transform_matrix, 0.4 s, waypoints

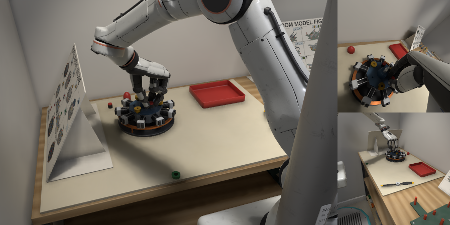R 659 174 115, 2 -4 -100, 45 -89 4, 7, tips 21 54 176, 34 80 178, 9 84 178, -14 61 79, -31 59 72. Base. Camera -247 370 628, 82 -24 -52, -29 -96 -2
matrix: 0.890 0.455 0.015 0.659 0.455 -0.890 -0.036 0.174 -0.003 0.039 -0.999 0.115; gripper: 0.007; thumb: 0.021 0.054 0.176; index: 0.034 0.080 0.178; middle: 0.009 0.084 0.178; ring: -0.014 0.061 0.079; little: -0.031 0.059 0.072
base: 0.000 0.000 0.000

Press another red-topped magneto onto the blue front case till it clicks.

matrix: 0.890 0.455 0.015 0.662 0.455 -0.890 -0.036 0.176 -0.003 0.039 -0.999 0.109; gripper: 0.000; thumb: 0.020 0.066 0.172; index: 0.033 0.077 0.177; middle: 0.008 0.077 0.175; ring: -0.015 0.061 0.079; little: -0.030 0.059 0.073
